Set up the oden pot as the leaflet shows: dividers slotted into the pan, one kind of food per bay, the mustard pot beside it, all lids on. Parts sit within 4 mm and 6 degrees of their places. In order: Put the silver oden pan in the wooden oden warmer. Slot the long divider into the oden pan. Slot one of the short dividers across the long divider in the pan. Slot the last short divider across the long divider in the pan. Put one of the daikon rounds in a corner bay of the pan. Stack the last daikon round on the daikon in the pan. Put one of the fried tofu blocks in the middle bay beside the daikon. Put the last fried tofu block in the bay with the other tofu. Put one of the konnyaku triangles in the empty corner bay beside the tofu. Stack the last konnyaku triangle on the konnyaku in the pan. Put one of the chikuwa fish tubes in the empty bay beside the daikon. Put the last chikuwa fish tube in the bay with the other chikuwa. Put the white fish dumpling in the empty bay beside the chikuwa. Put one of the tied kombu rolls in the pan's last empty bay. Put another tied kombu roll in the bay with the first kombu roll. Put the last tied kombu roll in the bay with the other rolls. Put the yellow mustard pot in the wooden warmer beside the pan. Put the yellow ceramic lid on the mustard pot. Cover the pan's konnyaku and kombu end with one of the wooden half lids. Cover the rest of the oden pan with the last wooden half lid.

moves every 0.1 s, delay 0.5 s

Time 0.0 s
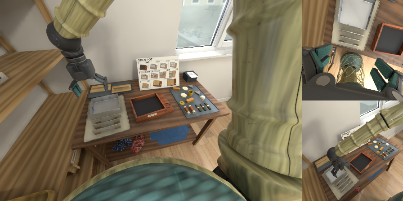C545 R428579347500600500596500527112e529465312 E484545

hold
R501500500 B500500501
R502500501 B500500503
R503500501500501500500 B500500506
R504500502 B500500509
R505499503500501500500 B500500512
R507499504500502500500 B500500515
R509500505500502500500 B500500517
R511500506500502500500 B500500519
R514500507500503500500 B500500520
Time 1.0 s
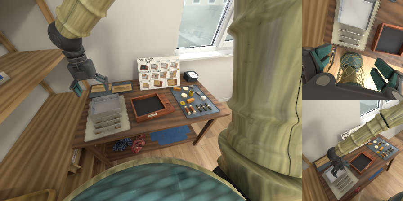C545 R429579348500600500596500527112e529464312 E484545

R516500508500504500500 B500500521
R517500508500504499500 B500500522
R518500508500504499500e513499501 B500500523
R518499508500504500500 B500500522
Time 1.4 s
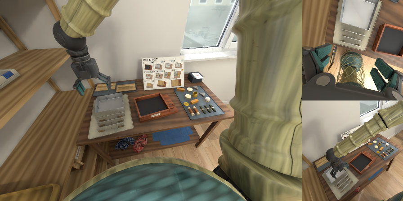C545 R432579349499600500597500524112e532464312 E484545

R519499509500504500500 B500500521
R520500508500504500500 B500500520
R519500507500504500500 B500500519
R518500507500504500500 B500500517
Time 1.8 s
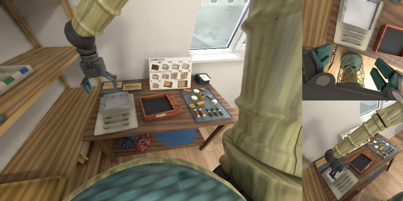C545 R439579353500600500598500519112e536463312 E484545

R517500506500503500500 B500500515
R515500505500503499500e511499499 B500500512
R513499504501503499500 B500500509
R511499503501503500500 B500500506
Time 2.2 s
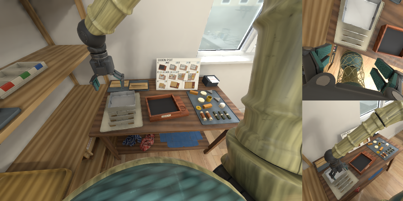C545 R447579356500600500599500513112e542462312 E484545

R509499502500502500500 B500500504
R507500502
R505501502500501500500
R505501501
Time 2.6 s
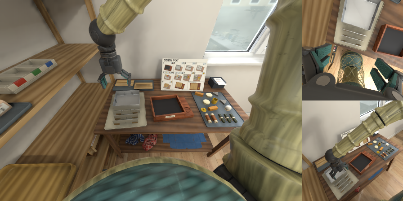C545 R455579359500600500600500507112e548462311 E484545

hold
R500499500
hold
hold
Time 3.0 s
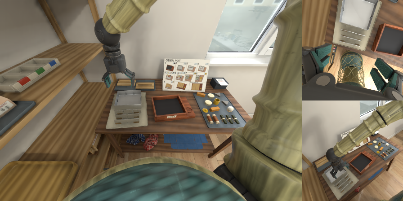C545 R460579360500600500600500504112e551461310 E484545

hold
E498500
E483501
E459503
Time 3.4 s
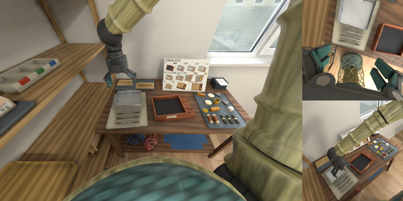C545 R461579361499600501600501503112e552461309 E484545

E438504
E437504
E456502
hold
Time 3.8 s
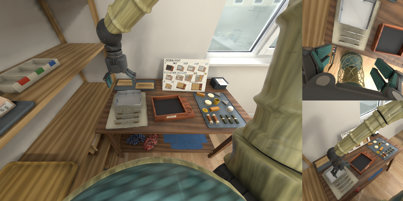C545 R460579361499600501600501504112e551461310 E484545

hold
hold
hold
hold
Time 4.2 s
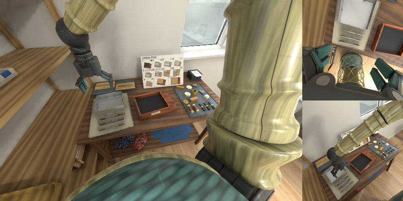C546 R430579348499600500596501527112e531461320 E470546

hold
R498506503500502500460
R496514506500504500460
R494519508500509500460
R493520509500514500460
R494519507500517500460
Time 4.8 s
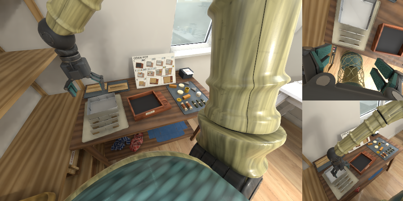C546 R425579345499600500595501532112e527461322 E467546

R495517507500518500464e481502495
R495517507500517500500e481503496
R495517508501517500500e480502495
R494517507501518500500e480503494
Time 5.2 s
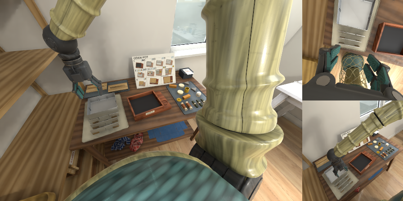C546 R423584347499600500597501525070e522462322 E467546

R495516507500518500500e479503494
R495516507500517500500e480504494
R495517508500517500500
R495518507500517500500
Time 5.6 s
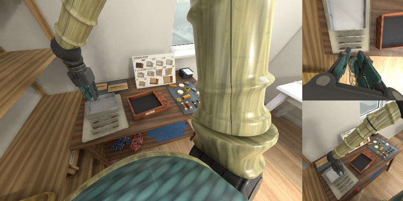C546 R421592351500600500600500499021e513463321 E467546

R495517508501517501500
R495516507501518501500
R495516507500518500500
R495517507500517500500
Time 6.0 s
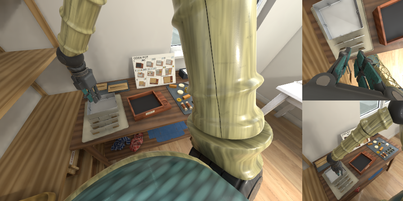C546 R418600354500600500596500472020e503465318 E467546

R495518508501517500500
R495517507501517500500e480509499
R494516507500517500500
R495517508500518500500
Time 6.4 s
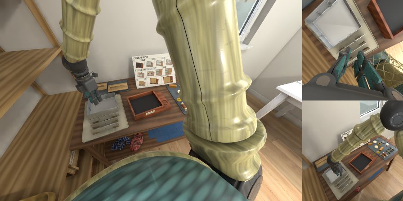C546 R417607357500600500587500450020e494467316 E467546

R495518508500518500500
R494520508500516500500
R493521509501515500500
R494520508501509500500
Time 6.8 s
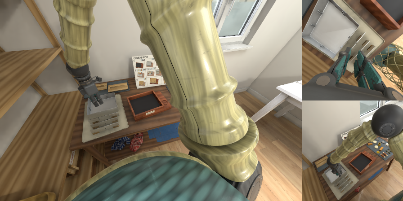C546 R414616361500600500567500426020e485471316 E467546

R496514506500504500500
R498507503
hold
hold
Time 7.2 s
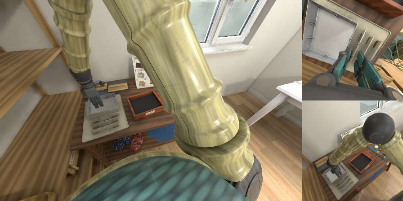C546 R411624365500600500545499411021e476477316 E467546

hold
hold
R499508501
R498517502501500501500
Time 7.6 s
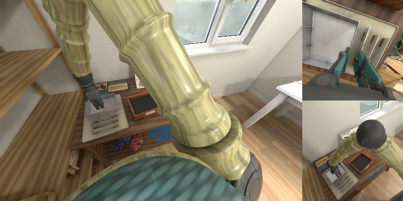C546 R409631367501600499537499407021e470482317 E467546

R498526503e491515512
R498531503
R499530502
R499525501
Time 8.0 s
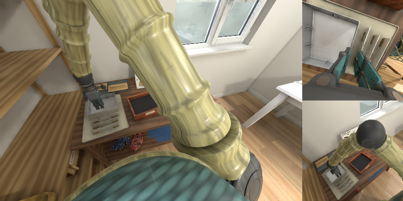C546 R409630367500600500537499407021e470482318 E467546

R500518500
R500512500
R500505500
hold
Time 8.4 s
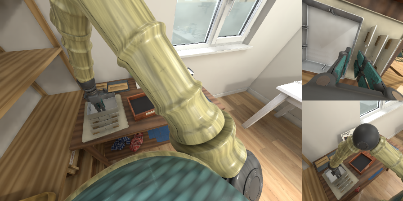C546 R408641368500600500537500407021e466488322 E467546

hold
hold
R500500500500500500480
hold
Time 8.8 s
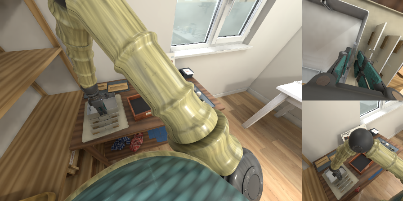C546 R408650369500600500537500407021e462493325 E467546

hold
hold
R500498500
R500491500
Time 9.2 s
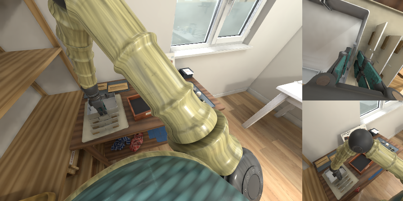C546 R408650369500600500537501407021e462494325 E467546

R500482500
R500470499
R501461500e518476488
R507457501e523473488
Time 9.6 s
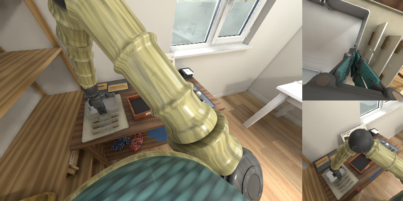C546 R408650369500600500537501407003e462494325 E467546

R516461503e525474489
R528474504501499501500e526478494
R538487505e527483500
R542495506e526486504
